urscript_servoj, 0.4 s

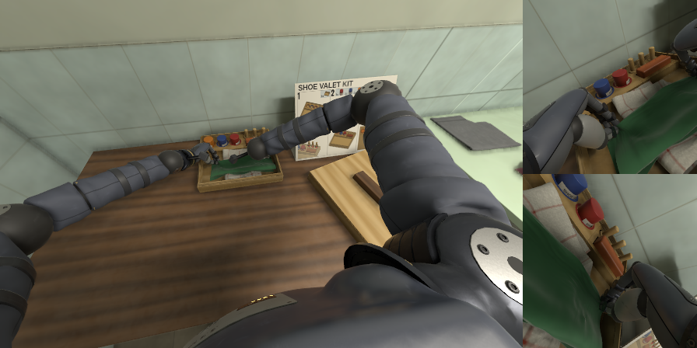R joints 92 34 -124 97 35 -75 91, 606 -255 35, 7 -41 -91, 97 -18 15, 0, tips 17 37 125, 21 49 125, 6 48 124, -10 42 58, -22 41 52. L joints 75 20 -101 73 51 -19 59, 653 -40 36, 7 -40 -91, -88 41 -24, 0, tips 15 -40 124, 22 -51 125, 6 -51 125, -10 -42 58, -22 -41 52. Torso joints 676. Base. Head -22 52. Camera 120 -29 580, 57 -23 -79, -38 -92 0
servoj([1.6001, 0.5855, -2.1653, 1.6858, 0.6111, -1.3056, 1.5833]) # right
rq_move(255) # right
set_thumb([0.017, 0.037, 0.125]) # right
set_index([0.021, 0.049, 0.125]) # right
set_middle([0.006, 0.048, 0.124]) # right
set_ring([-0.010, 0.042, 0.058]) # right
set_little([-0.022, 0.041, 0.052]) # right
servoj([1.3098, 0.3571, -1.7688, 1.2748, 0.8896, -0.3284, 1.0314]) # left
rq_move(255) # left
set_thumb([0.015, -0.040, 0.124]) # left
set_index([0.022, -0.051, 0.125]) # left
set_middle([0.006, -0.051, 0.125]) # left
set_ring([-0.010, -0.042, 0.058]) # left
set_little([-0.022, -0.041, 0.052]) # left
set_torso([0.676])
set_base([0.000, 0.000, 0.0000])
set_head([-0.3898, 0.9073])

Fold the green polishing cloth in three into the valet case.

rq_move(190) # right
set_thumb([0.015, 0.028, 0.124]) # right
set_index([0.024, 0.066, 0.125]) # right
set_middle([0.006, 0.066, 0.125]) # right
set_ring([-0.010, 0.040, 0.065]) # right
set_little([-0.021, 0.039, 0.059]) # right
servoj([1.3101, 0.3574, -1.7692, 1.2751, 0.8907, -0.3274, 1.0306]) # left
rq_move(192) # left
set_thumb([0.015, -0.028, 0.124]) # left
set_index([0.024, -0.066, 0.125]) # left
set_middle([0.006, -0.066, 0.125]) # left
set_ring([-0.010, -0.041, 0.065]) # left
set_little([-0.021, -0.040, 0.059]) # left
set_base([0.000, 0.000, -0.0003])
set_head([-0.3888, 0.9073])
